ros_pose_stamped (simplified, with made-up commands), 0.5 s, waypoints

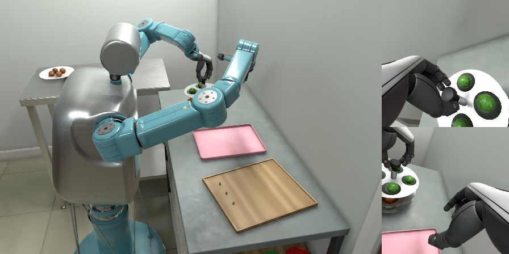R 581 88 232, -17 12 -98, 58 82 0, 37, tips 15 11 125, 15 82 125, 6 43 74. L 482 288 193, 0 -1 -100, -78 -63 0, 35, tips 15 -22 124, 21 -71 125, 4 -72 126. Base. Camera 211 -1045 793, 13 83 -54, 99 -16 -2
right_pose: {position: {x: 0.5814, y: 0.0879, z: 0.2322}, orientation: {x: -0.301, y: -0.948, z: -0.031, w: 0.099}}
right_gripper: {position: 0.0370}
right_thumb: {thumb_x: 0.0146, thumb_y: 0.0108, thumb_z: 0.1247}
right_index: {index_x: 0.0148, index_y: 0.0821, index_z: 0.1251}
right_middle: {middle_x: 0.0062, middle_y: 0.0435, middle_z: 0.0738}
left_pose: {position: {x: 0.4821, y: 0.2880, z: 0.1935}, orientation: {x: 0.901, y: -0.433, z: 0.002, w: 0.002}}
left_gripper: {position: 0.0350}
left_thumb: {thumb_x: 0.0148, thumb_y: -0.0219, thumb_z: 0.1244}
left_index: {index_x: 0.0215, index_y: -0.0715, index_z: 0.1251}
left_middle: {middle_x: 0.0037, middle_y: -0.0723, middle_z: 0.1256}
base: {forward: 0.0000, left: 0.0000, turn_left: 0.000}

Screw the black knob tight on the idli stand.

right_pose: {position: {x: 0.5814, y: 0.0876, z: 0.2315}, orientation: {x: -0.301, y: -0.948, z: -0.031, w: 0.099}}
right_gripper: {position: 0.0371}
right_thumb: {thumb_x: 0.0147, thumb_y: 0.0109, thumb_z: 0.1247}
right_index: {index_x: 0.0150, index_y: 0.0817, index_z: 0.1251}
right_middle: {middle_x: 0.0063, middle_y: 0.0435, middle_z: 0.0737}
left_pose: {position: {x: 0.4821, y: 0.2880, z: 0.1935}, orientation: {x: 0.925, y: -0.379, z: 0.000, w: 0.001}}
left_gripper: {position: 0.0354}
left_thumb: {thumb_x: 0.0141, thumb_y: -0.0222, thumb_z: 0.1244}
left_index: {index_x: 0.0215, index_y: -0.0714, index_z: 0.1251}
left_middle: {middle_x: 0.0038, middle_y: -0.0718, middle_z: 0.1255}
